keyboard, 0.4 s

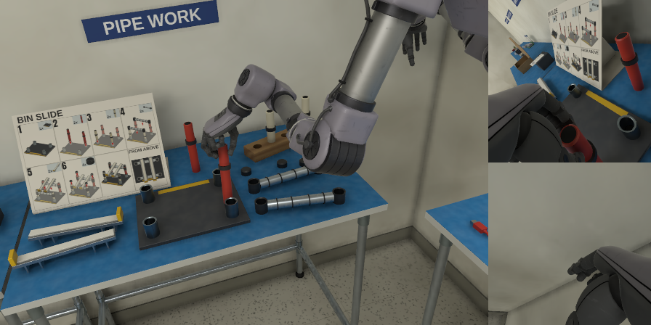R 532 459 1349, 20 98 0, 22 -4 97, 96, tips 15 -12 123, 26 105 124, 5 106 125, -16 106 122, -40 102 103. L -109 537 929, 0 100 0, 100 0 -2, 23, tips 15 -26 124, 22 -65 126, 5 -65 125, -12 -41 60, -27 -38 54. Base. Camera 1558, -5 53 85, 100 9 0

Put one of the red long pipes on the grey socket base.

L> a1 s18 x15 thumb 0 3 1 index 0 -2 0
